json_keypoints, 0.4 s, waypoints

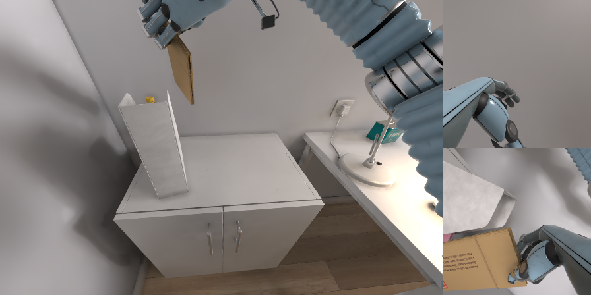R 644 77 1173, 87 40 -30, -48 83 -29, 8, tips 16 76 126, 26 100 127, 6 100 127, -12 100 122, -28 97 106. L 594 79 1438, 39 -5 -92, -91 13 -39, 108, tips 16 -23 126, 25 -155 127, 6 -155 127, -11 -156 122, -28 -156 103. Camera 207 -6 1172, 79 -6 -61, -8 -100 0
{"right": {"points": [539.8, 28.6, 1209.0, 650.3, 65.3, 1176.7, 637.0, 88.1, 1168.9], "thumb": [16.2, 76.2, 125.9], "index": [25.6, 100.2, 126.8], "middle": [6.1, 100.3, 127.1], "ring": [-11.6, 100.4, 122.3], "little": [-27.9, 97.2, 106.3]}, "left": {"points": [547.3, 86.0, 1548.1, 536.0, 87.7, 1412.6, 652.4, 71.3, 1463.1], "thumb": [16.1, -22.8, 126.3], "index": [24.8, -155.2, 127.3], "middle": [6.5, -155.1, 127.3], "ring": [-11.3, -155.9, 122.4], "little": [-27.9, -155.8, 103.1]}}

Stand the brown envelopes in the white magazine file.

{"right": {"points": [581.2, 156.8, 1266.6, 684.2, 175.0, 1207.0, 678.6, 194.2, 1206.6], "thumb": [18.0, 96.1, 116.8], "index": [22.9, 85.7, 122.7], "middle": [5.8, 92.2, 124.8], "ring": [-11.5, 97.5, 121.5], "little": [-27.8, 97.1, 106.3]}, "left": {"points": [547.0, 85.9, 1548.2, 535.7, 87.6, 1412.7, 652.1, 71.1, 1463.2]}}
